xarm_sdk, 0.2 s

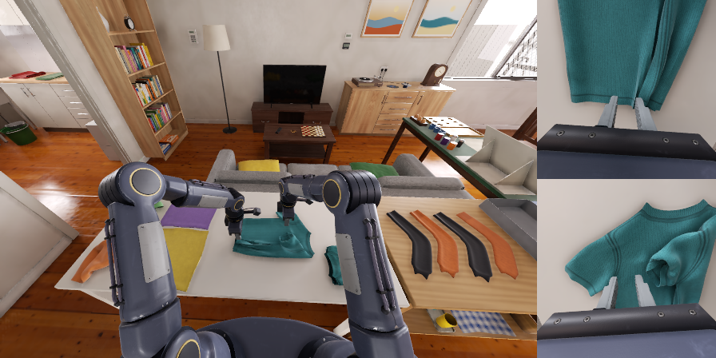R 555 -51 903, 0 0 -100, -100 -5 0, 28. L 483 158 890, 0 0 -100, -100 -5 0, 28. Base. Camera 58 5 1595, 75 4 -66, 5 -100 0
right.set_servo_cartesian([555.4, -50.9, 903.0, 179.8, -0.2, -86.9])
right.set_gripper_position(218)
left.set_servo_cartesian([483.4, 158.4, 890.4, 179.9, 0.0, -86.9])
left.set_gripper_position(220)
base.move(0.0, 0.0, 0.0)

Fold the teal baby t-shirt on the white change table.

right.set_servo_cartesian([556.6, -51.0, 911.8, 179.8, -0.2, -86.8])
left.set_servo_cartesian([487.8, 159.0, 895.8, 179.9, 0.1, -86.8])
base.move(-0.1, -0.1, 0.0)
